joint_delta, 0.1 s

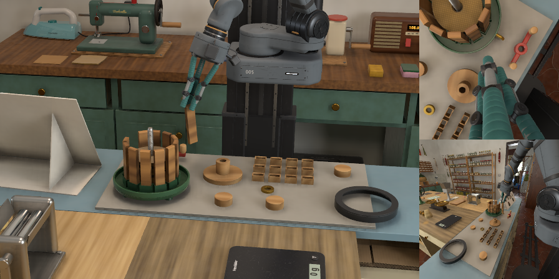R joints -67 112 22 115 -14 22 -24, 428 -178 212, 26 -32 -91, -35 -91 22, 15. Torso joints 855. Camera 2239 97 894, -91 -11 -40, -12 99 1

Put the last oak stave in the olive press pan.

R486590562393698533163494
